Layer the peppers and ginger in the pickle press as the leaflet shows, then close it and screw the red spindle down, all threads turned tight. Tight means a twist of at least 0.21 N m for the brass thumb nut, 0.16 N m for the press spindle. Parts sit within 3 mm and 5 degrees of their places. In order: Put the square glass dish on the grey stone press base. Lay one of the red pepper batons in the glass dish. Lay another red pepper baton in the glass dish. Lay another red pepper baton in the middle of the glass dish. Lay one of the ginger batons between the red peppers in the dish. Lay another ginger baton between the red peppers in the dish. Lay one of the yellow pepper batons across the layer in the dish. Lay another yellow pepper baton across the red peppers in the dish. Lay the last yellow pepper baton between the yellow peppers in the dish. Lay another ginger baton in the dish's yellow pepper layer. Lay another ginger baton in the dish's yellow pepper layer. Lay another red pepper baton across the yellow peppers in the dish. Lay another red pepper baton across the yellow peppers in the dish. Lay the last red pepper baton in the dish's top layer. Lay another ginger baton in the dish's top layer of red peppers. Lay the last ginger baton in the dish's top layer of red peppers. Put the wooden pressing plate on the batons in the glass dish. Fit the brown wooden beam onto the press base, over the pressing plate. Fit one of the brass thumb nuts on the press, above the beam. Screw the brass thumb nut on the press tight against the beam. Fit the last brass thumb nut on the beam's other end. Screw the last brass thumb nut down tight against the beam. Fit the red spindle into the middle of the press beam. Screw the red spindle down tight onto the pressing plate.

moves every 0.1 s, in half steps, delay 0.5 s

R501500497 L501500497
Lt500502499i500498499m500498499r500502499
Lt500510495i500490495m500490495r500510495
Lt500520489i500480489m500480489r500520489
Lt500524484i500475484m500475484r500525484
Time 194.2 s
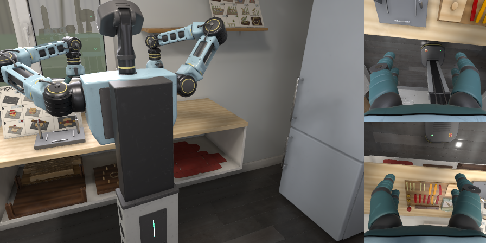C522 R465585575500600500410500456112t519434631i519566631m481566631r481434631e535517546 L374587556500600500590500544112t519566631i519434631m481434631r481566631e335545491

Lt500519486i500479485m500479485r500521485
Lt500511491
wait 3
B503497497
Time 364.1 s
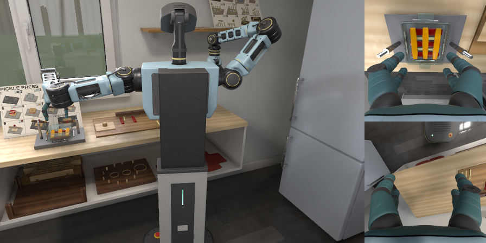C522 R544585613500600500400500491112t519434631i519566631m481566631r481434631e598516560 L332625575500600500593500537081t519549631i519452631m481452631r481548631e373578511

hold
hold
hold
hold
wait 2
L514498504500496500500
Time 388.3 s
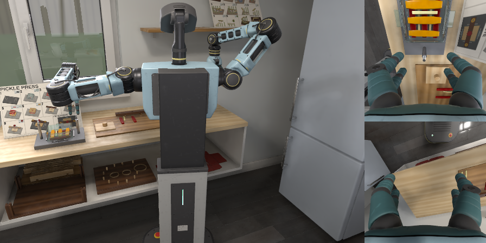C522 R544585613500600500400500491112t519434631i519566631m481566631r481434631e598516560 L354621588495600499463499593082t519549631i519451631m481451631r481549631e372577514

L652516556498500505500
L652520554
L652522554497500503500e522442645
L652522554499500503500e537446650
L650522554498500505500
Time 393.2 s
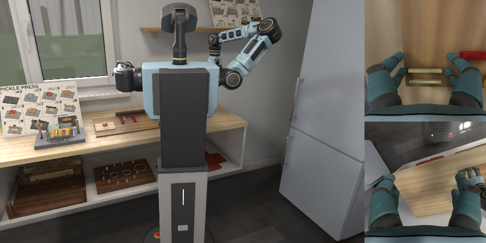C522 R544585613500600500400500491112t519434631i519566631m481566631r481434631e598516560 L465657632477597490463500593082t519549631i519451631m481451631r481549631e419571600

Lt500515501m500500499
Lr500506500
hold
Lm500502500r500503500
hold
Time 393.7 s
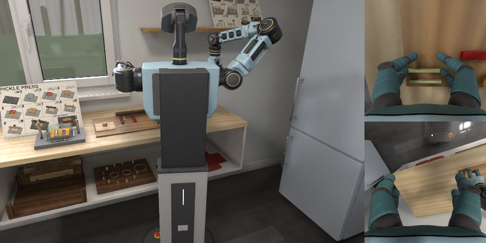C522 R544585613500600500400500491112t519434631i519566631m481566631r481434631e598516560 L465657632477597491463500593022t519524629i519486627m481456632r481540631e419571600

Lm500502500
Lm500502500
hold
L499498498m500503500r500500501
L499488498
L499472498
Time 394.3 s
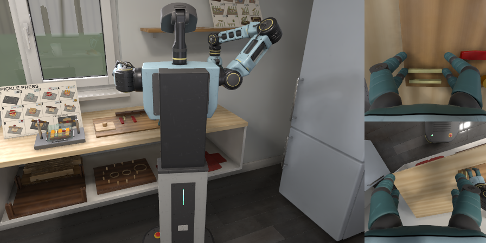C522 R544585613500600500400500491112t519434631i519566631m481566631r481434631e598516560 L465657632477597491463500593072t519544631i519456632m481455631r481546631e419571600

L497444499m500502501r500498500
L497418497
L484400491r500497500
L464396483
L431410471r500497500
L399430459
L375450450r500496500e389464435
L362462444r500496500e384472419
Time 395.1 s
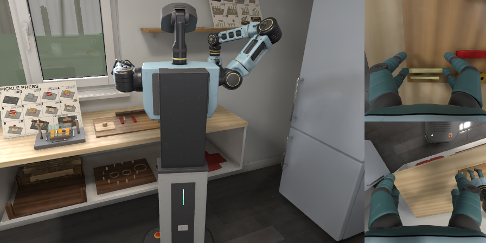C522 R544585613500600500400500491112t519434631i519566631m481566631r481434631e598516560 L465648632477597491463500593072t519544631i519456632m481456631r481546631e416565599

L357470441r500496500e386480408
L357472439m500502499r500496499e391492398
L357474439e398498389
L357474439
L357474439
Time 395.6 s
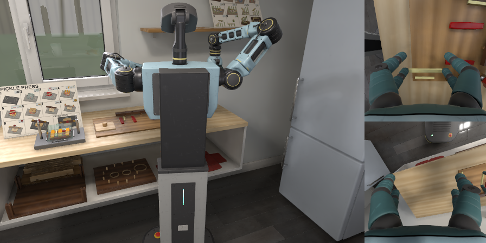C522 R544585613500600500400500491112t519434631i519566631m481566631r481434631e598516560 L450634626478597492463499593072t519544631i519456632m481456632r481545631e398557590

L357474439
L358474439
L358474439
L357476439m500503501r500497501
L357476439499500503500
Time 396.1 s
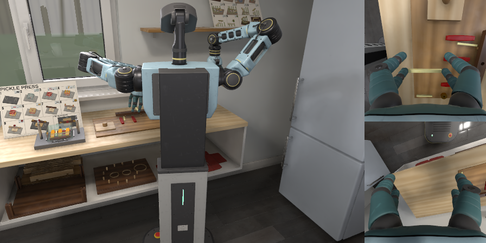C522 R544585613500600500400500491112t519434631i519566631m481566631r481434631e598517560 L423628615478597492463500593072t519544631i519456632m481455631r481544630e378557568

L357482439m500504501
L356486437
L354492438e508552400
L354496438r500497500e512550407
L354500438m500504500e516546423
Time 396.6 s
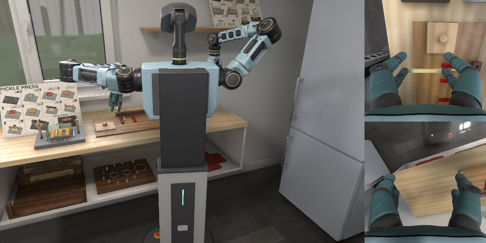C522 R544585613500600500400500491112t519434631i519566631m481566631r481434631e598517560 L399624606478597492463500593072t519544631i519456632m481455631r481544630e369563547

L356502437e517538433
L354500438e515526446
L356500437e514520459
L363500441e510512469
L376500445e507506478
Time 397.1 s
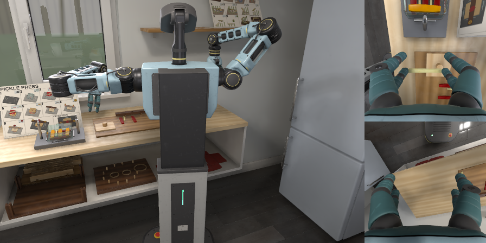C522 R544585613500600500400500491112t519434631i519566631m481566631r481434631e598517560 L369621594478597492463500593072t519544631i519456632m481455631r481544631e369574522

L402500455e504504488
L429498467
L459498478
hold
hold
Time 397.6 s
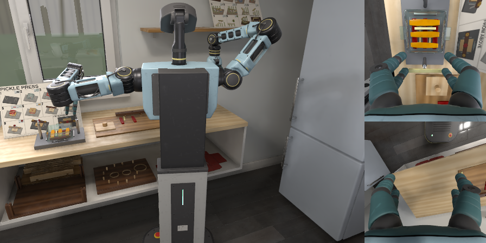C522 R544585613500600500400500491112t519434631i519566631m481566631r481434631e598517560 L342621583479597491463500593072t519544631i519456632m481456631r481544631e372578514

L499498496
hold
hold
hold
hold
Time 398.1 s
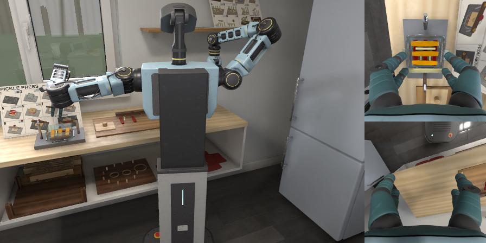C522 R544585613500600500400500491112t519434631i519566631m481566631r481434631e598517560 L331622579478597491463500593072t519544631i519456632m481456631r481544631e372578513

L504498501
L506496500
hold
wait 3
Lm500504499r500496500
hold
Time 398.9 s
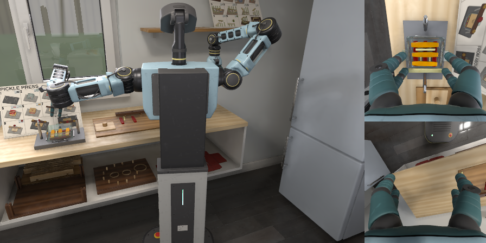C522 R544585613500600500400500491112t519434631i519566631m481566631r481434631e598517560 L331621579477597491463500593072t519544631i519456632m481456631r481544631e372578513

hold
hold
Lm500504500
L501504497
L501514497500502500500m500504501
L501534497
